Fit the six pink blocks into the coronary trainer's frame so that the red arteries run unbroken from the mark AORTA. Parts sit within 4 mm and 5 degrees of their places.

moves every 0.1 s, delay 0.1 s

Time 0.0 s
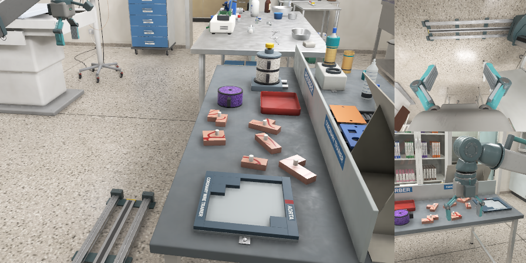C526 R389563556500600500485500401096e385512532

hold
B500504500
B500515500
B500529500
B501543499
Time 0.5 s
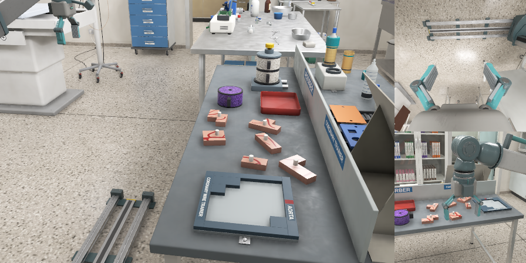C526 R389562560500600500486500401096e386512535

B501553499
B500559499
B500561500
B500558500
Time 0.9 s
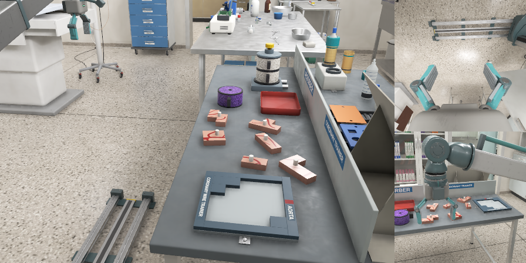C526 R394563586500600500485500401096e390512562

B500552500
B501542499
B501530499
B500515500
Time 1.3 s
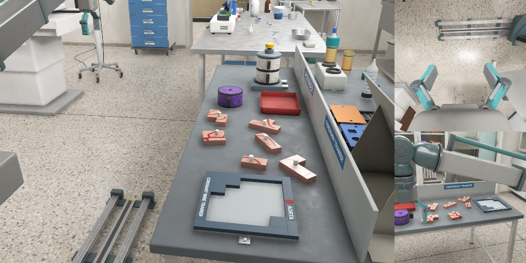C526 R398563605500600500485500401096e394512581

hold
hold
hold
hold
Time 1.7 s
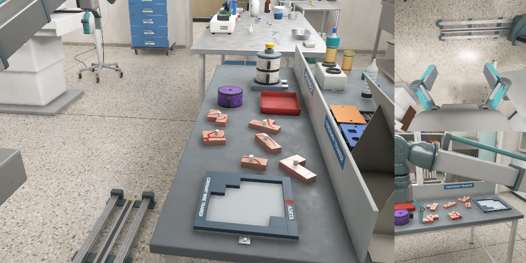C526 R397562605500600500485500401096e394512582

hold
hold
R503500498500500500460
R507500495500500500460
R520500487500499500460
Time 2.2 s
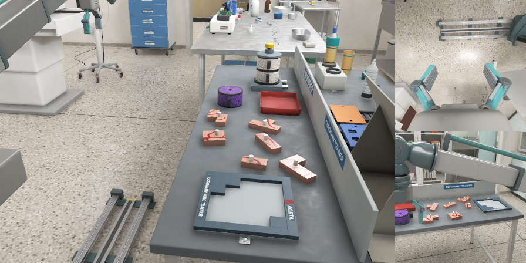C526 R398563605500600500485500401096e394512581

R533500478500498500500
R549500467500497500460
R561500459500497500460
R568500454500496500469
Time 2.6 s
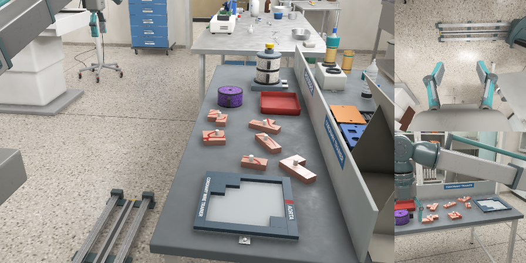C526 R408563598500600500487500401055e406512573

R572500452500496500500
R573500451500496500500
R573500450500496500500
R573500450500496500500
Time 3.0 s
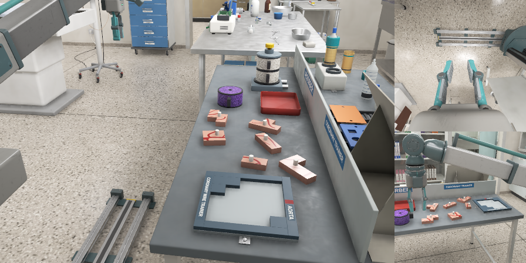C526 R428563585500600500491500400032e421512562

R573501451499496499500
R573502451499496499500
R573505451
R573510451500497500500
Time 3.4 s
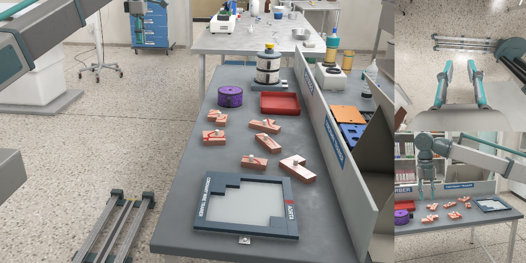C526 R452563569500600500496500400032e442513547

R572515451500496500500
R572522451500496500500
R572528451500496499500
R573535451500496499500
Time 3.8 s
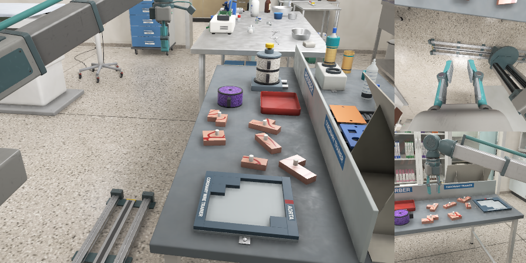C526 R478568551499600500500500400032e468518529

R573542451500496499500
R573547451500496500500
R573551451500496500500
R573554451499496500500
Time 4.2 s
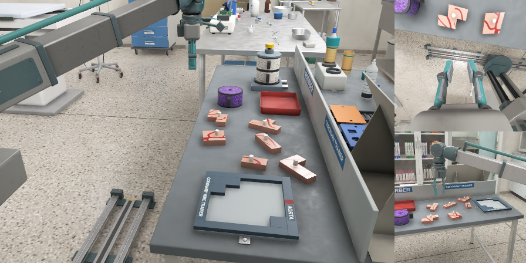C526 R502581536499600500505500400032e488531515

R573555451499496499500
R573553451500496499500
R572551450500496499500
R572546451
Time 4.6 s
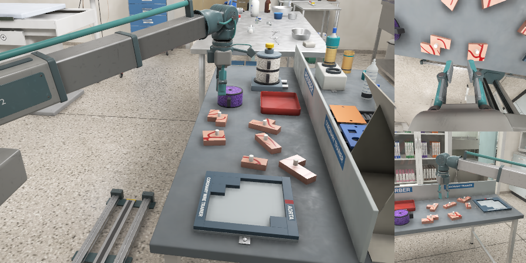C526 R522597522500600500509500400032e504543505

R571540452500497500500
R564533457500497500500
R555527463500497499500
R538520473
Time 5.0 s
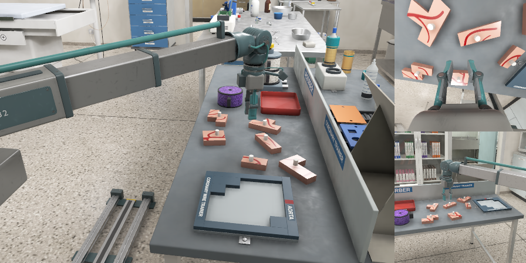C526 R545610507499600500512500401032e525555492

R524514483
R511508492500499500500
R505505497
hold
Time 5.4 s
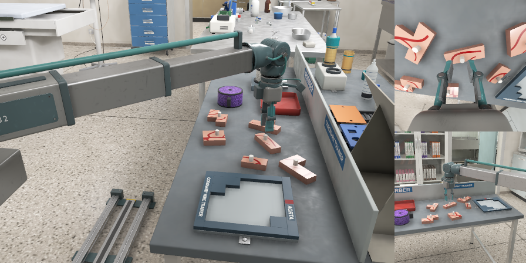C526 R555616500500600500514500401032e534560486

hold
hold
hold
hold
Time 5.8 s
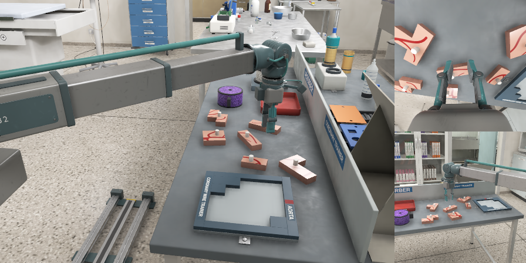C526 R555617499500600500515500401032e534560486

R497500501
R493501502
R483502505
R473504508
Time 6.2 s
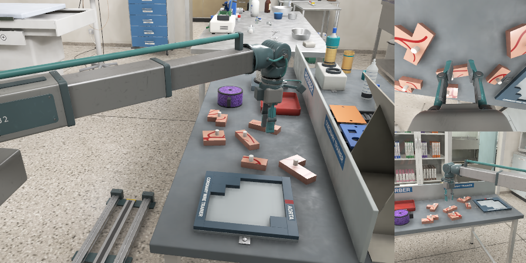C526 R555617500500600500515500401032e534560486

R466505510
R464506510
R472504508
R481503505
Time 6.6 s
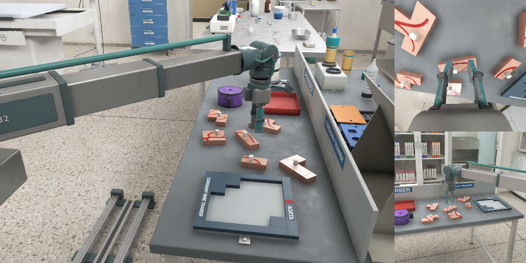C526 R545618502500600500515500401032e525562488

hold
hold
R498500501
hold
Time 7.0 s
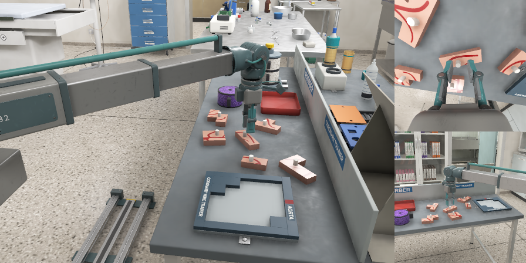C526 R541619504500600500515500401032e520562489

hold
R500500500
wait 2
R500500500
R498500501
R496501502
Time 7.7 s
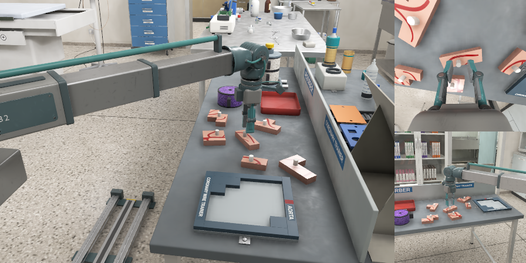C526 R540619504500600500515500401032e520562489

R494502502
R494506502
R496510502
R497513501
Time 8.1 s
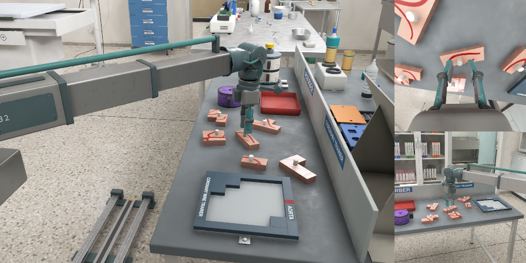C526 R539620504500600500515500401032e519563490

R499514500
R500511500
R500508500
hold
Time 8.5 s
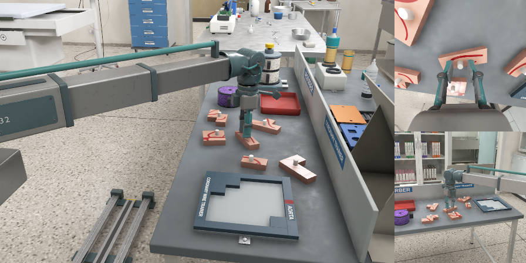C526 R538624505500600500515500401032e518566490

hold
hold
R500500500500500500468
hold
hold
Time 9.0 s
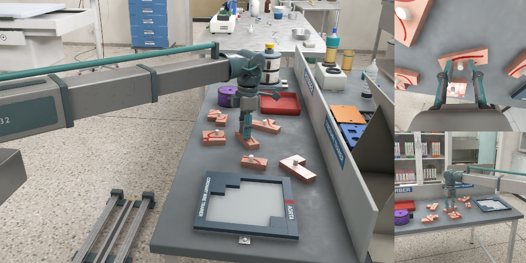C526 R538625505500600500515500401032e518567490

hold
hold
hold
hold
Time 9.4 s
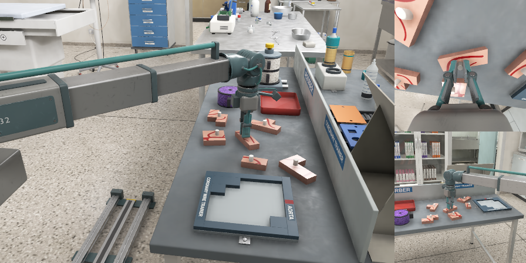C526 R538625505500600500515500401012e518567490

hold
R500497500
R500493500
R500484500
R500475499
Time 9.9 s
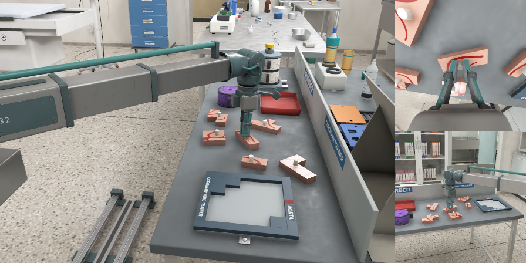C526 R538623505500600500515500401012e518567490

R500468497500502500500
R499466491500505500500
R498472478499513500500
R496481462499522500500
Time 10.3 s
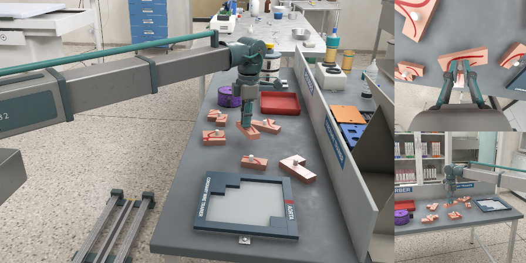C526 R538614503500600500512500401012e518559489

R494490445500533500500
R493495431500541500500
R492498422500546500500
R492500419500548500500
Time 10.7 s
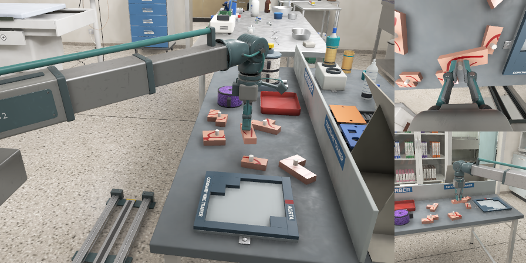C526 R536610486500600500476500403012e516555475

R491500418500548500500
R491500418499549500500
R492500418499549500500
R492500418499549500500
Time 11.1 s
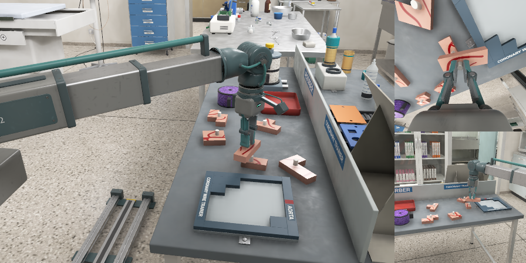C526 R533610456500600500425500434012e511555446

R492500417499549500500
R491500417500549500500
R491500418500549500500
R492500420500548500500
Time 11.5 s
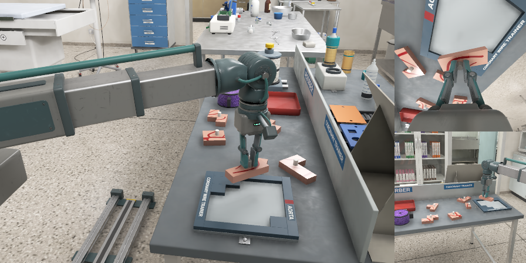C526 R531610433500600501403500476012e508555428

R493499428499543500500
R494500438499537500500
R495501456499526500500
R497503473499517500500
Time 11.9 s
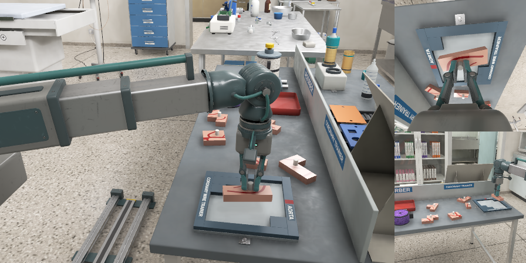C526 R529610410500600501403500523012e505555407

R499508487
R500514495
R500518498
R500519499
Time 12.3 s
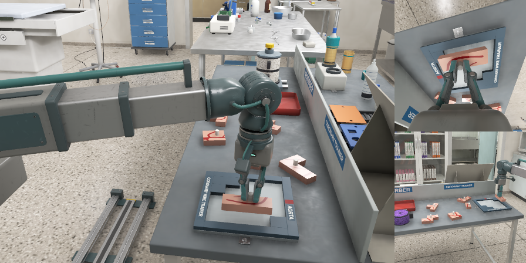C526 R528613405500600500406500533012e504557402

R500514500
R500510500
hold
hold
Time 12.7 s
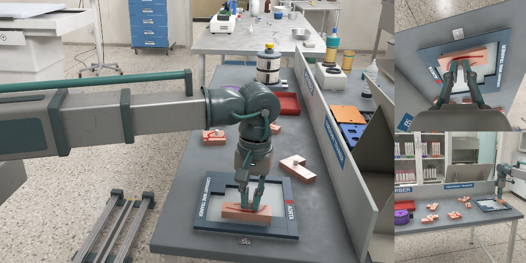C526 R528618405500600500406500533012e504561401

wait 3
R500500501
R499502502
R499503502
R499504501
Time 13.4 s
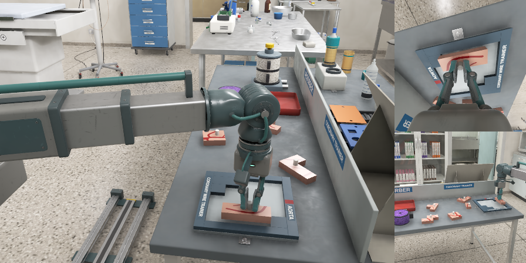C526 R528619405500600500406500533012e504562402

R500505501
R500505500
R501505500
R501505499
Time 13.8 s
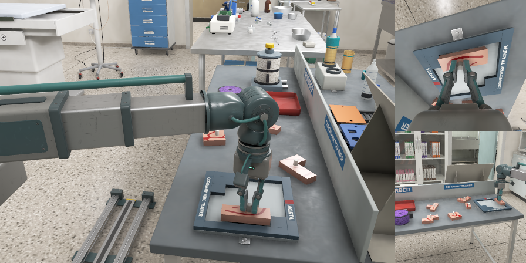C526 R528620405500600500406500533012e503563402

R501505499
R500505499
R500504500
R500503500
